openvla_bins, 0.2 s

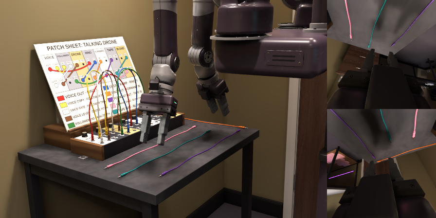R 196 3 1326, 35 77 53, -67 -18 72, 40. L -30 83 1034, -17 97 -19, 92 8 -38, 40. Base. Camera 409, -3 -97 -24

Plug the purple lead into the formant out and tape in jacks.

151 139 135 138 113 110 108 137 143 117 112 150 140 108 128 128 128
